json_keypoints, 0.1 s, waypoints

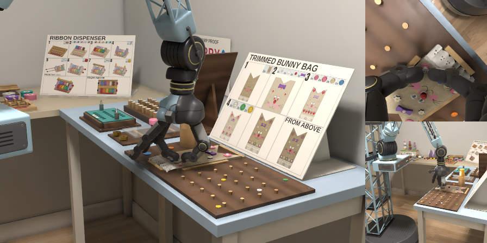R 549 -140 23, -1 3 -100, -47 88 3, 5, tips 0 -16 158, 30 115 165, 0 12 160, -30 115 165. Base. Camera -202 -1001 426, 64 72 -26, 75 -66 0
{"arm": {"points": [551.0, -144.3, 143.3, 555.2, -151.4, 23.0, 543.5, -129.6, 23.8], "thumb": [0.0, -16.0, 157.6], "index": [30.3, 115.4, 164.8], "middle": [0.0, 12.2, 159.5], "ring": [-30.3, 114.6, 164.6]}, "base": [0.0, 0.0, 0.000]}

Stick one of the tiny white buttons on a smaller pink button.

{"arm": {"points": [550.7, -146.0, 138.6, 554.3, -152.1, 18.3, 543.7, -132.4, 19.1], "thumb": [0.0, -15.7, 157.6], "index": [30.3, 115.7, 164.3], "middle": [0.0, 11.4, 159.7], "ring": [-30.3, 115.3, 164.3]}, "base": [-0.6, 0.0, 0.000]}
